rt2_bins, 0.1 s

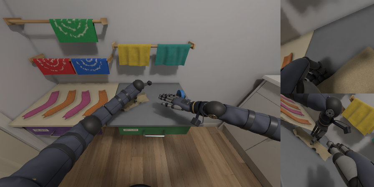R 508 -182 882, 28 25 -93, 69 62 37, 30, tips 55 104 75, 26 144 97, 4 154 102, -17 145 98, -40 123 86. L 679 58 816, 0 0 -100, -83 -55 0, 47, tips 15 -15 124, 21 -77 125, 4 -77 125, -12 -78 122, -27 -80 109. Base. Head 0 39. Camera 136 0 1318, 78 0 -63, 0 -100 0

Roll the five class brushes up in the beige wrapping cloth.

0 128 128 128 128 128 128 175 128 128 128 128 128 128 128 128 128 128 128 128 128 128 128 127 128 128 128 128 128 151 128 126 128 128 130 128 128 129 128 128 129 128 128 129 128 128 128 128 128 128
